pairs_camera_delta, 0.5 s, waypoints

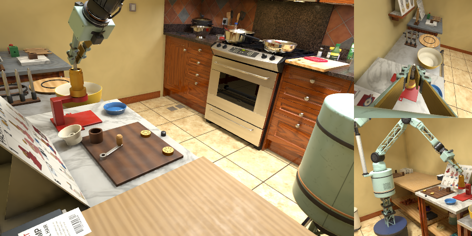R -409 -241 953, -59 40 70, 64 -30 71, 13. Base. Camera 1299, 7 -89 -44

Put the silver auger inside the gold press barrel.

rotation rx=+0.3 ry=+0.1 rz=+0.0 grip=+21 | base forward=-1 left=+1 turn_left=+0.0
